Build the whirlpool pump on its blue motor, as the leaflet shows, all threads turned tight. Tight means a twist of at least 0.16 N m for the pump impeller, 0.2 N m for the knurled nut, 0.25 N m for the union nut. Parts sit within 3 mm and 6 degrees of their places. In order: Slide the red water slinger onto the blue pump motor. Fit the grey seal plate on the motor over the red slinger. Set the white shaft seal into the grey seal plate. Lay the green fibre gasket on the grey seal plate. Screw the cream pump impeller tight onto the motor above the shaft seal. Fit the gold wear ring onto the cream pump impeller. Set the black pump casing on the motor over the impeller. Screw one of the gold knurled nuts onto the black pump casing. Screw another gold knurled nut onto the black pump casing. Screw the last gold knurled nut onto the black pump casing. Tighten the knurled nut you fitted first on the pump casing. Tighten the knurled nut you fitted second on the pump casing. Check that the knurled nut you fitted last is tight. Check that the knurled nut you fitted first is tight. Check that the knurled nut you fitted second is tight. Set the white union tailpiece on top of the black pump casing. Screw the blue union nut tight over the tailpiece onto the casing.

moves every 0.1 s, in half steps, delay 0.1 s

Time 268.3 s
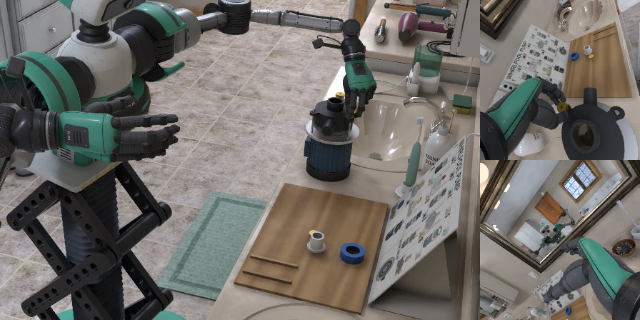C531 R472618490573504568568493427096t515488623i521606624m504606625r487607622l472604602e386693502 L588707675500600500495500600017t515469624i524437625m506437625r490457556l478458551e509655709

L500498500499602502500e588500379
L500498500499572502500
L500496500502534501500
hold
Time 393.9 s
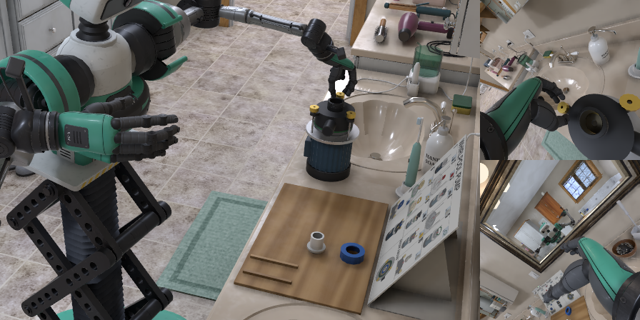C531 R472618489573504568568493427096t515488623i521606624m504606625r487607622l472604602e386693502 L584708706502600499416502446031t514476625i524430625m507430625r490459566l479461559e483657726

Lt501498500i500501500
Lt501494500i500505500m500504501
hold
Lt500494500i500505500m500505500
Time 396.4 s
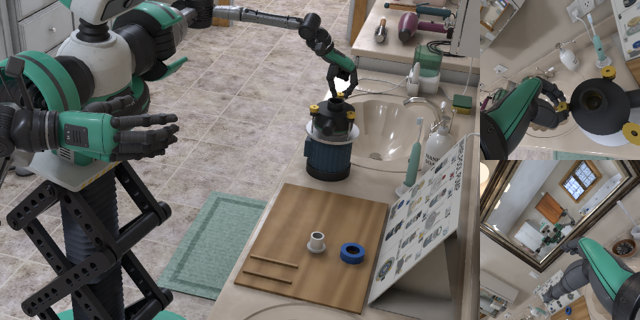C531 R472618490573504568568493427096t515488623i521606624m504606625r487607622l472604602e386694502 L584708706501600500400501497015t517468624i524437625m505438625r490458557l478458551e478658728

L501500498499534502500
L501500498499560502500
L501500498500550500500t499470487m501513494
hold
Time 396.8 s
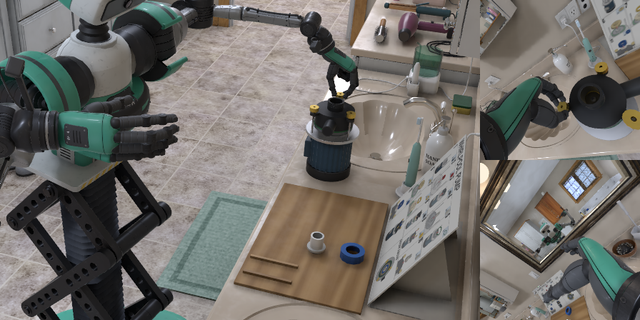C531 R472618490573504568568493427096t515488623i521606624m504606625r487607622l472604602e386694502 L584708706500600500402500522016t516468624i524437625m505438625r490457556l478458551e479658728

hold
hold
Re499500502 L498500499499534502500t498469486e511508496
L498500499499562502500
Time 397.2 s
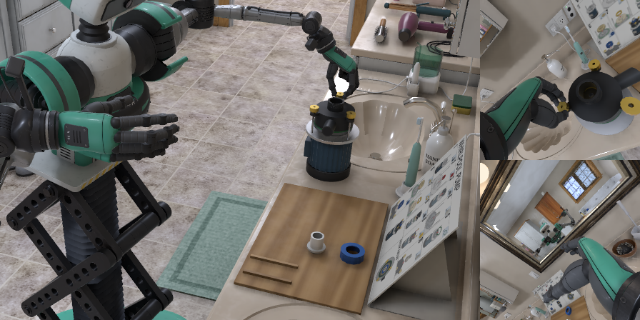C531 R472618490573504568568493427096t515488623i521606624m504606625r487607622l472604602e386694502 L584708706500600500403500526016t516468624i524437625m505438625r490457556l478458551e479658728

L501498498500552500500
hold
L501498498500504500500
hold
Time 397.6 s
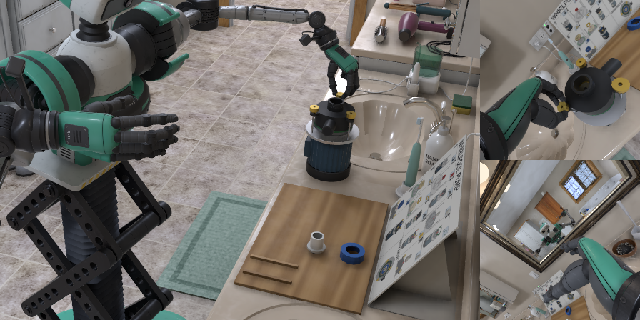C531 R472618490573504568568493427096t515488623i521606624m504606625r487607622l472604602e386693502 L584708706501600500415500553016t515468624i524437625m505437625r490457556l478458551e482659727

hold
L500500500499532502500
L500498500499560502500
L501498498500552500500
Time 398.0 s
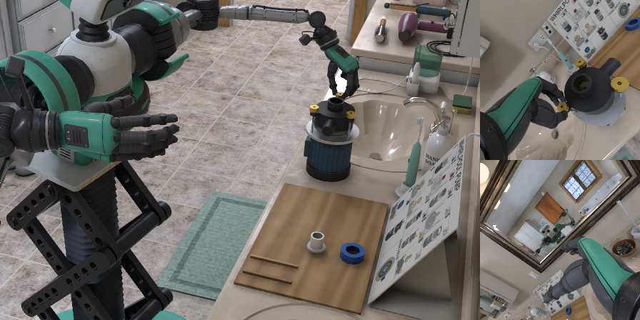C531 R472618490573504568568493427096t515488623i521606624m504606625r487607622l472604602e386693502 L584708706500600500423500564016t514468624i524437625m505437625r490457556l478458551e486658725

hold
hold
hold
L500498500502532501500
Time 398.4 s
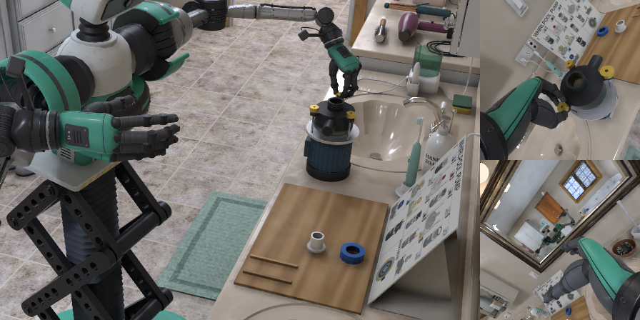C531 R472618490573504568568493427096t515488623i521606624m504606625r487607622l472604602e386693502 L584708706501600500435501576016t514468624i524437625m505437625r490457556l478458551e488658724

L500498500501560503500
L500498500499552502500
hold
hold
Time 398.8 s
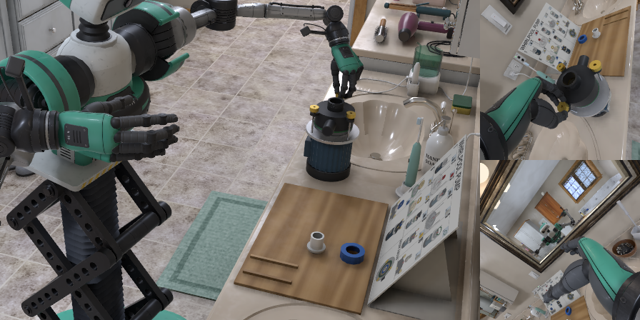C531 R472618490573504568568493427096t515488623i521606624m504606625r487607622l472604602e386693502 L584708706500600500458500591016t515468624i524437625m505437625r490457556l478458551e495656720

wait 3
L499498497
hold
hold
L498498499502534501500
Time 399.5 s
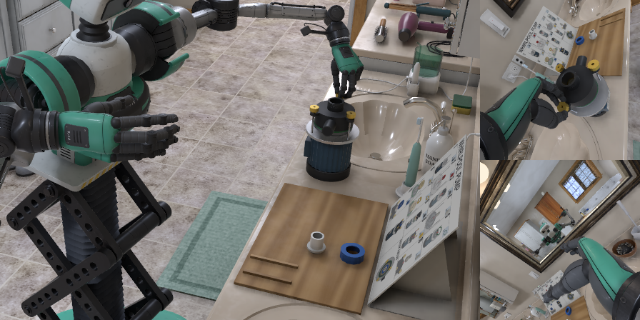C531 R472618490573504568568493427096t515488623i521606624m504606625r487607622l472604602e386693502 L584708706500600500459500591016t515468624i524437625m505437625r490457556l478458551e496655720

L498496499502562501500
L499496497499552502500
hold
L498496499500504500500
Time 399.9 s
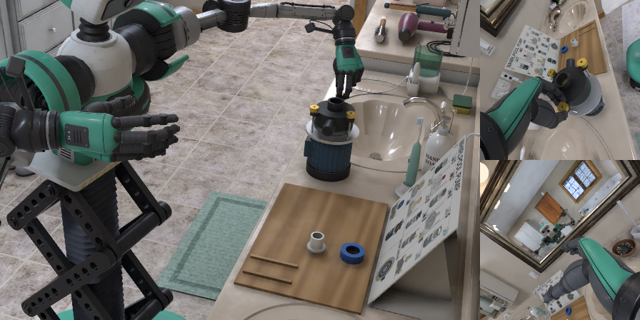C531 R473618490573504568568493427096t515488623i521606624m504606625r487607622l472604602e386693502 L584708706500600500486500599016t515468624i524437625m505437625r490457556l478458551e504654713

hold
L498496499502504501500
L498496499502524501500
L498496499502548501500
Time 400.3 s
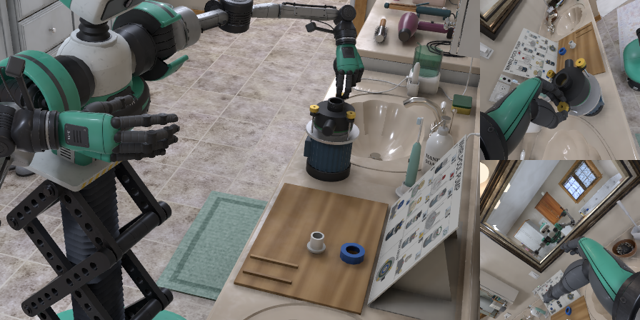C531 R472618490573504568568493427096t515488623i521606624m504606625r487607622l472604602e386693502 L584708706500600500489500599016t515468624i524437625m505437625r490457556l478458551e505654712

L498496499499550502500
L499496497499530502500
hold
hold
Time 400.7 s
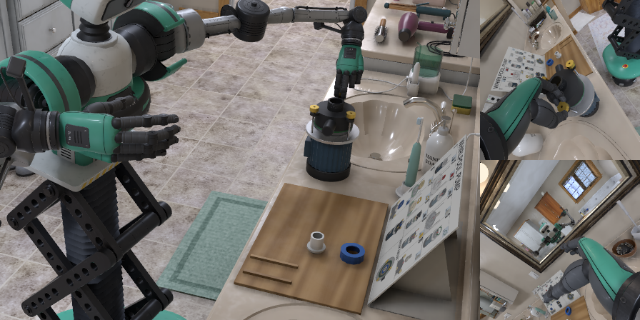C531 R473618490573504568568493427096t515488623i521606624m504606625r487607622l472604602e386693502 L585709706500600499516501599016t515468624i524437625m505437625r490457556l478458551e516655699

hold
L498496504502496501500t498481493i498511496m500508496
L499496506502486501500t500497499i500502499m500501499
L499496506503466499500t500501500i500499500m500499500e456482561
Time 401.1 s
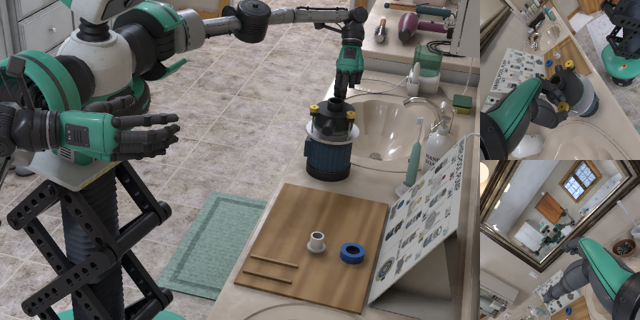C531 R472618490573504568568493427096t515488623i521606624m504606625r487607622l472604602e386693502 L585709706500600499516501599016t515468624i524437625m505437625r490457556l478458551e517655699

L498498504501448498500t500502500i500499500m500499500
L497500503501438498500t500502500i499500500m500499500
L497502501501424498500t500503500i499499500m500499500
L499502497501408498500t500507500i499495500m500495500r500501502l500501501
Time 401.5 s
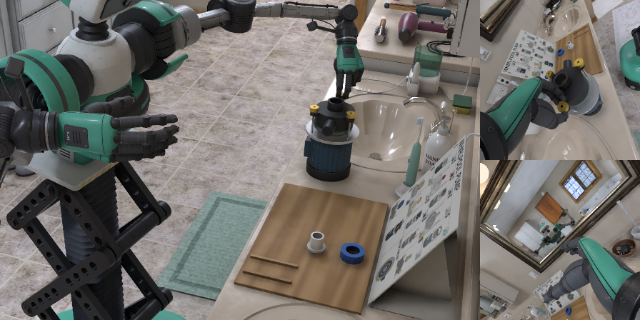C531 R472618490573504568568493427096t515488623i521606624m504606625r487607622l472604602e386693502 L584708706500600501486499599021t515470624i524434626m505434626r490457556l478458551e505653712

L498500495499396497500t500506500i500494499m501495499r500501504l501503503e396536563
L499498493499390497500m501495499r500503505l501502505
L499498493500392496500i500501500m501500500r500501506l500501503
L500496496500396496500l500500502e443510521
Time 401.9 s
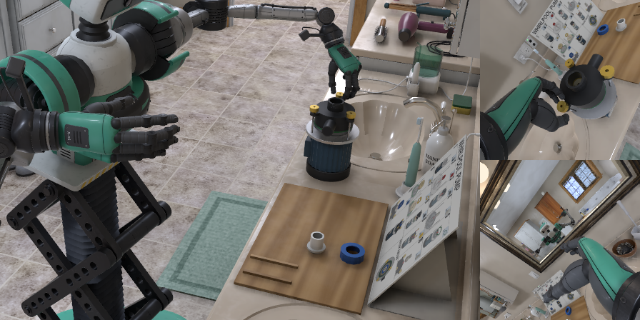C531 R472618490573504568568493427096t515488623i521606624m504606625r487607622l472604602e386694502 L584709706498600501427498568033t515476624i524428625m506428625r490459560l479461554e486658725

L500496496500400496500r500499503l500500502
L502496496500402496500m500501500r500500502
L502498496502402496500r500500502
L503500499501398498500l500500502
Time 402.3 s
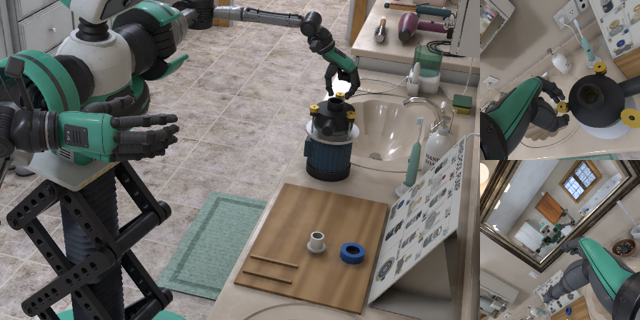C531 R472618490573504568568493427096t515488623i521606624m504606625r487607622l472604602e386693502 L584708706499600500400499504031t515477624i523431625m506430625r490459564l478461557e478659728

L503498499502406496500
L501498498502442496500
L501498498
L500498500500496500500
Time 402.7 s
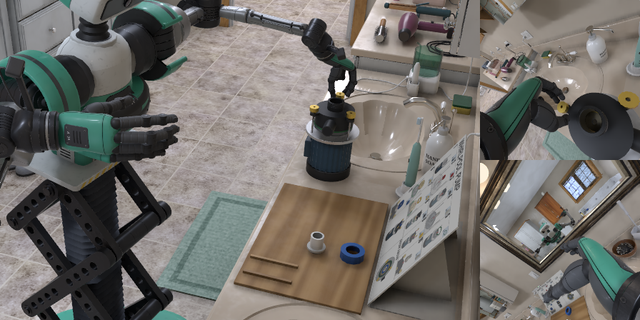C531 R472618489573504568568493427096t515488623i521606624m504606625r487607622l472604602e386693502 L584708706501600500416501446031t515477624i523431625m506430625r490459566l478461559e484656726

hold
hold
Lt500497500i500504500m500504500
Lt500496500i500505500m500505500
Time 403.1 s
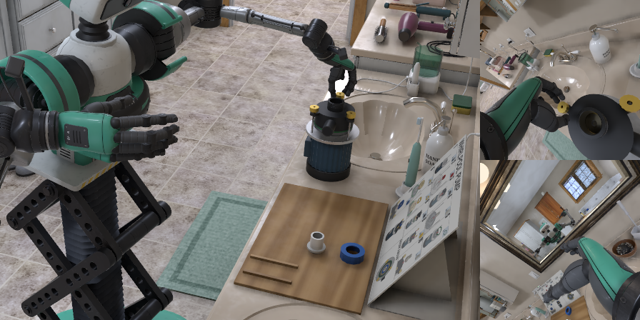C531 R472618490573504568568493427096t515488623i521606624m504606625r487607622l472604602e386693502 L584708706501600500416501445031t515476624i523431625m506430625r490459566l478461559e484656726

Lt500496500i500505500m500505500
Lt500496500i500505500m500505500
Lt500496500i500506500m500500499
L498500499t500496500i500501499m500500499
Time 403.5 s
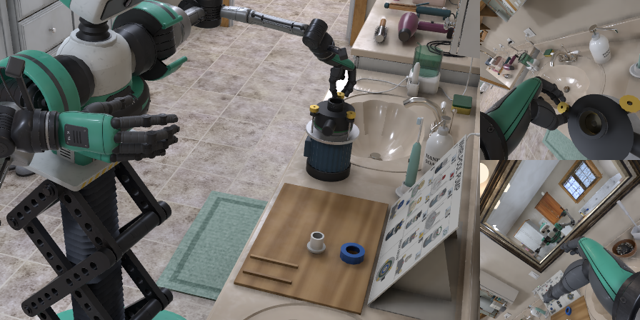C531 R472618490573504568568493427096t515488623i521606624m504606625r487607622l472604602e386693502 L584708706501600500416501445020t515471624i524437626m506434625r490459566l478461559e484656726

Lt500499500i500503499m500502499
Lt501488496i499508497m500509497r500500499l501500499
Lt502479492i498514496m499514495r500500497l501500497
Lt503472488i497517494m499517493
L498498499500502500500r500500497e498506499
L498498499499510502500t502480493i498512496m500511496r500500497l501499498e493506501
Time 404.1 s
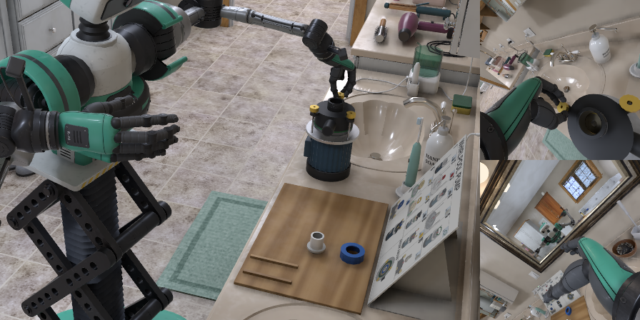C531 R472618490573504568568493427096t515488623i521606624m504606625r487607622l472604602e386693502 L584708706501600500416501445016t515468623i524439625m506436625r490460563l479461556e484656726

L498500499499522502500t502481493l501499498
L498500499499538502500t502479492i497513495m500512495r500500497l500499498
L498500499500546500500t502475490i497514495m499514494r499500497l500500498
L499500497500532500500t501473489i497516494m499515494l500500498
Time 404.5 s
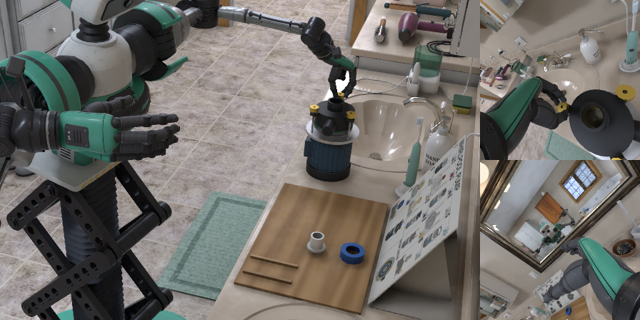C531 R472618490573504568568493427096t515488623i521606624m504606625r487607622l472604602e386693502 L584708706500600500406500466016t518468624i524438625m506437625r490459559l479460554e481657727

Lt499472488i497517494r500499497l500499498
Lr500499498
Ll500499499
L498500499500508500500r500499499
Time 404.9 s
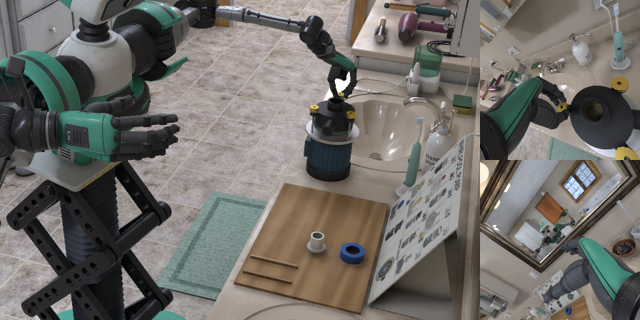C531 R472618490573504568568493427096t515488623i521606624m504606625r487607622l472604602e386693502 L584708706500600500404500471015t518468624i524438625m505437625r490459557l479459552e480657727

L498500499500526500500e489506504
L498500499500536500500t497473488r500499499
L499500497500528500500
hold
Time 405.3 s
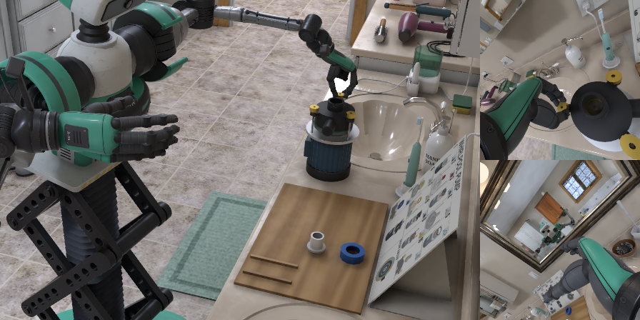C531 R472618490573504568568493427096t515488623i521606624m504606625r487607622l472604602e386694502 L584708706500600501401500487015t520467623i524438626m505438625r490458556l478459551e479658728

Lt495473488m501513494r499499500
hold
L499500497499504502500t494473488
L499500497499514502500
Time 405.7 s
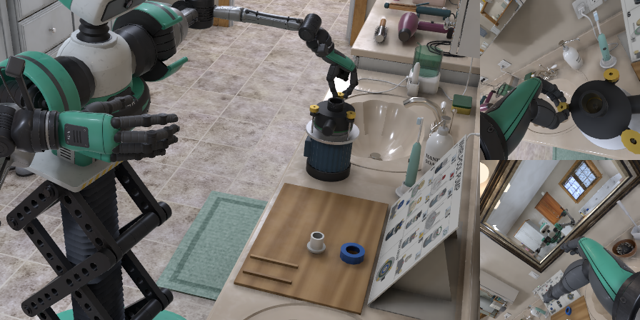C531 R472618490573504568568493427096t515488623i521606624m504606625r487607622l472604602e386694502 L584708706501600501401501489015t519468623i524438626m506438625r490457556l478459551e478658728

L499500497500522500500
L499500497500516500500t493473488
hold
hold
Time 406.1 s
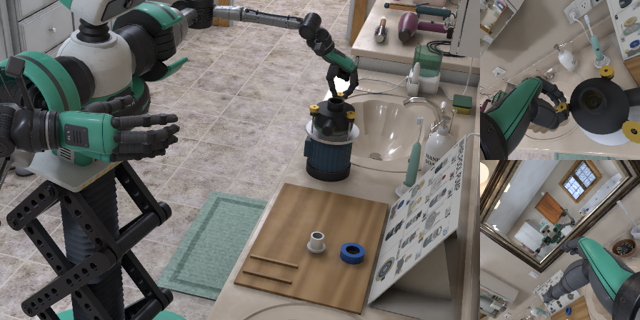C531 R472618490573504568568493427096t515488623i521606624m504606625r487607622l472604602e386694502 L584708706500600500400500499015t517468623i524439625m506437625r490457556l478459551e478658728

hold
L498500499499534502500
Re499500502 L498500499499560502500e503510499
L500500500498550499500
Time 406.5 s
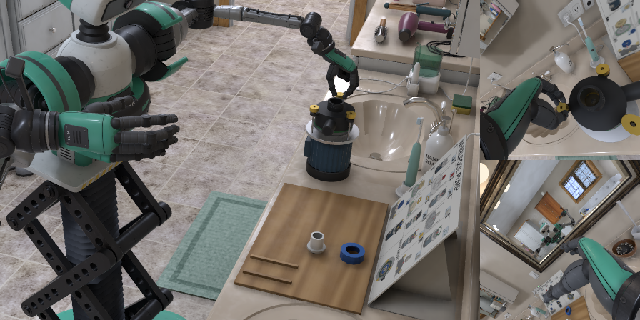C531 R472618490573504568568493427096t515488623i521606624m504606625r487607622l472604602e386694502 L584708705500600500401500513015t516468623i524439625m506437625r490457556l478459551e478658728

L500500500498522499500
L500500500500506500500
hold
L500500500500506500500
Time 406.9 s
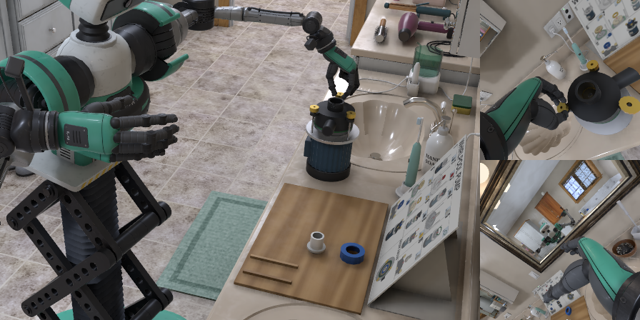C531 R472618490573504568568493427096t515488623i521606624m504606625r487607622l472604602e386693502 L584708705500600500404500528015t516468623i524439625m506437625r490457556l478459551e479659728

L497500501499534502500
L499500502499558502500
L500500500500548500500
L500498500500522500500
